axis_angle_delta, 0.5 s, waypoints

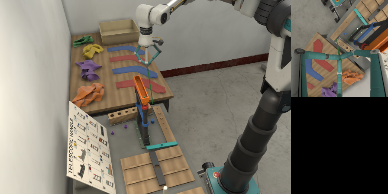R 518 -352 342, -1 2 -100, 93 37 -1, 1, tips 0 -5 166, 7 4 167, -7 4 167. Base. Camera 610 594 951, -6 -76 -65, -100 10 -2

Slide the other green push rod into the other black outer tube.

position: -0.5 1.6 11.6; rotation: -0.13 -0.91 0.39 0.5; gripper: 0.0; thumb: 0.0 0.5 -0.2; index: -0.9 -0.5 -0.5; middle: 0.9 -0.4 -0.5
base: 0.0 0.0 0.0
